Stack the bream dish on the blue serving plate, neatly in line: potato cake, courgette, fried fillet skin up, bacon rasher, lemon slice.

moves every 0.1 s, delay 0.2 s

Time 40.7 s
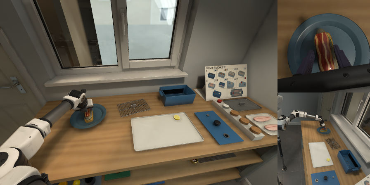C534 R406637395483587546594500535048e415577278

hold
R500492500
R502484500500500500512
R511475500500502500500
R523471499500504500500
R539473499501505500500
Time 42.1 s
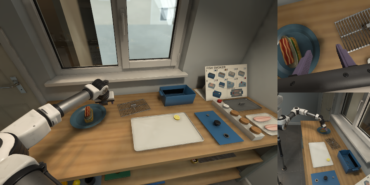C534 R451620393491586550599501516060e419564283

R559500498500507500500
R559501498500507500500
R559502498500507500500
R560503498500507500500
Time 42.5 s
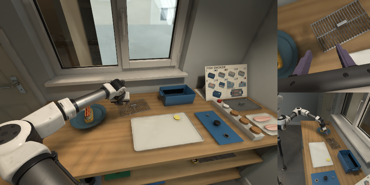C534 R476619392496586551600500507060e424562291

R560504498500507500500
R559504497500507500500
R559505497500506500500
R559506498500506499500
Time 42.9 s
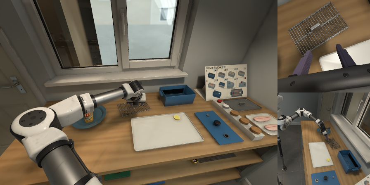C534 R498621391501586551600501498060e430562300

R559507498501507499500
R558509498501507500500
R558510497500507500500
R558511498500507500500
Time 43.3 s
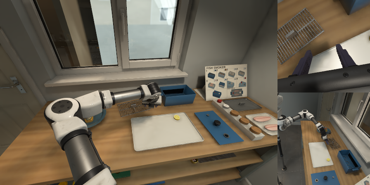C534 R522623390506586551599500489060e441563312

R558513497500507499500
R557516497500507499500
R555518498501507500500
R549521498501506500500
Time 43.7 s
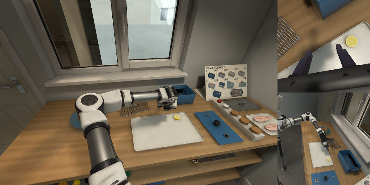C534 R549629389512586550597500478060e460567326

R541524498500505500500e533512514
R527523499500504499500
R515520499501504499500
R506512499
